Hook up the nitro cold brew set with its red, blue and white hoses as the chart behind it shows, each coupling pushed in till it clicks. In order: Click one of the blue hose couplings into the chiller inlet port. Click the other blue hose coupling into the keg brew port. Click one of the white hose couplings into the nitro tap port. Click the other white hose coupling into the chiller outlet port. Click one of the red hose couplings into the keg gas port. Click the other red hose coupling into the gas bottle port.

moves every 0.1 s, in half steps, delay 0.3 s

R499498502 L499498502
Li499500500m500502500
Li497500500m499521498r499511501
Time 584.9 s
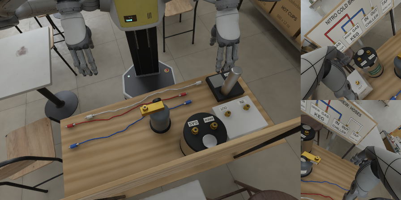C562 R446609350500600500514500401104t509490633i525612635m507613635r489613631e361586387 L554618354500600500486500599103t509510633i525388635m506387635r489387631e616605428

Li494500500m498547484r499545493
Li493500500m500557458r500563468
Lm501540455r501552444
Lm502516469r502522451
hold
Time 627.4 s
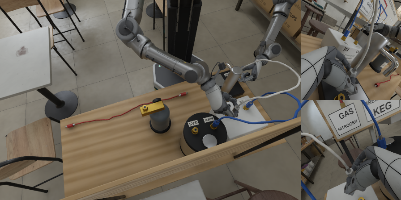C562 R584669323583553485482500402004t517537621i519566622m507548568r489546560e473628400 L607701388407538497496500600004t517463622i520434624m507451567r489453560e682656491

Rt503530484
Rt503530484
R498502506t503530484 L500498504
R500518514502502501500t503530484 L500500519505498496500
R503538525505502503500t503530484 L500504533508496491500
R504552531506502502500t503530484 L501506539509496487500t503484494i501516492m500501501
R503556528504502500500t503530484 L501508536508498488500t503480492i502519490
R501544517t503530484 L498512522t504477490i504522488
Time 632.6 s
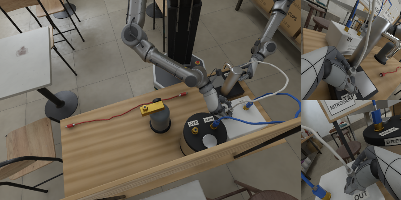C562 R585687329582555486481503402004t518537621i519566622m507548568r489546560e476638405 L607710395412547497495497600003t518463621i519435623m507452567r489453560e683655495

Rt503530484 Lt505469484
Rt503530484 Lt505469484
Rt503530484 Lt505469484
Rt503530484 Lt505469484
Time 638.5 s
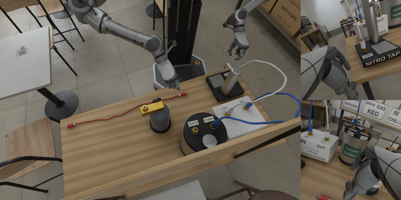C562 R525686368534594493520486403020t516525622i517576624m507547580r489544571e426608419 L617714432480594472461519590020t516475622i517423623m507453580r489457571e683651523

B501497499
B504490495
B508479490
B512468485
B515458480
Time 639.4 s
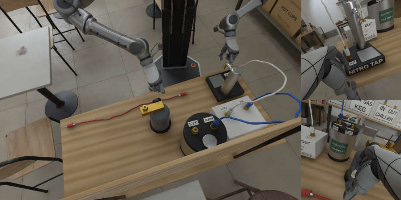C562 R503686363533594491515486402020t516525622i517576624m507547580r489544571e409608419 L598714422479594473466519592020t516475622i517423623m507453580r489457571e671651511

L498498503 B522436469
B522438470
B521443473
B519449476
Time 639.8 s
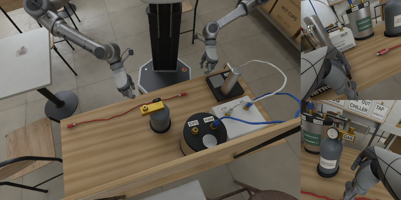C562 R465686357532594489506486401020t516525622i517576624m507547580r489544571e378608421 L564714407477594475474519595020t516475622i517423623m507453580r489457571e646651491

B516457479
B512467484
B508478489
B504489494
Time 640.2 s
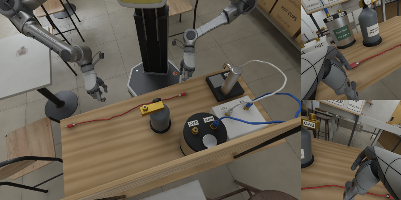C562 R429687355532594486499486401020t516525622i517576624m507547580r489544571e347608426 L533714397475594477481519596020t516475622i517423623m507453580r489457571e620651474

hold
R506498502
hold
hold
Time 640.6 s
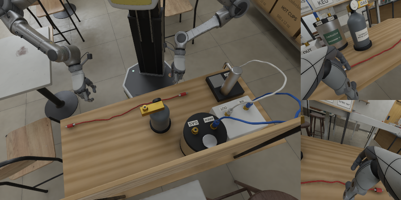C562 R417686355531594485496486401020t516525622i517576624m507547580r489544571e334608429 L522713395475594477484519597020t516475622i517423623m507453580r489457571e608651467

hold
hold
hold
hold
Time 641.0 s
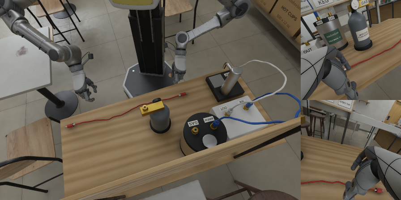C562 R418686355531594485496486401020t516525622i517576624m507547580r489544571e334608429 L522714395474594477484519597020t516475622i517423623m507453580r489457571e608651467

R485508493500498507500 L504502498502498494500
R467518481500494514500 L507504493501496487500
R448528469500492522500 L510502488501494477500
R439534465502490527500 L513502484500492467500
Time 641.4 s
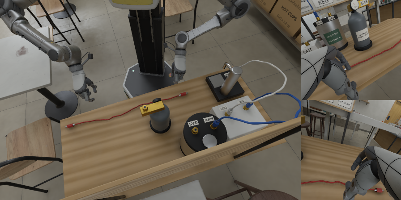C562 R418687355530594485496486401020t516525622i517576624m507547580r489544571e334608429 L522714395475594477484519597020t516475622i517423623m507453580r489457571e608651467

R436536463502490530500 L512504482499492464500
R436536463501490532500 L513506480501490462500e460544467
R433540464501488532500 L515506474504490464500e459540460
R429542462500488533500 L518506469507490467500e460536455
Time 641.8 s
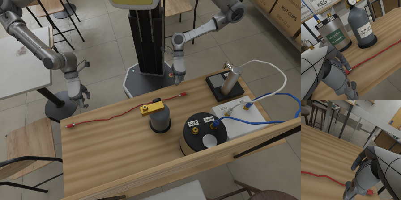C562 R406693348515598487505487401020t516525622i517576624m507547580r489544571e335604426 L526715391493597477483522596020t516475622i517423623m507453580r489457571e605656464

R427542458502488534500 L524502463515488469500e465530451
R427542458502488534500 L526498460520488472500e467522443
R431540460500488533500 L526494460523490475500
R438538467499490531500 L524492463525492476500
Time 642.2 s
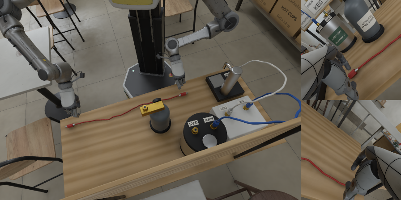C562 R390703340493599489516490402020t516525622i517576624m507547580r489544571e339602420 L530716385519596481482522596020t516475622i517423623m507453580r489457571e597664457

R451532473500492526500 L518494471526492474500
R464528482500492522500 L511498479525492473500
R479522489501494517500 L504504486519494474500
R489518495500496514500 L501506491514494478500
